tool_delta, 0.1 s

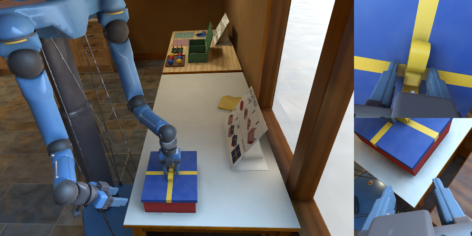R -270 775 624, 53 71 47, 66 0 -75, 60. L -80 864 829, 0 100 -1, -100 0 5, 46. Base. Camera 974, -3 56 83, 100 6 0

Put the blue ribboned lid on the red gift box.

R500500500 L500500501500500500509 B500500500
